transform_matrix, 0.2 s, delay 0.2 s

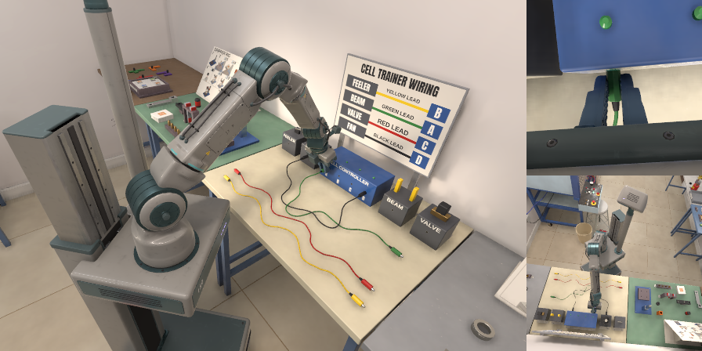R 464 509 903, 29 31 -90, 74 -67 0, 12. Base. Camera 383 -471 1555, -13 80 -59, 98 18 4
matrix: 0.607 0.740 0.288 0.464 0.671 -0.672 0.314 0.509 0.426 0.002 -0.905 0.903; gripper: 0.012
base: 0.000 0.000 0.000

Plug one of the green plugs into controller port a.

matrix: 0.607 0.741 0.288 0.464 0.671 -0.672 0.314 0.509 0.426 0.002 -0.905 0.903; gripper: 0.000
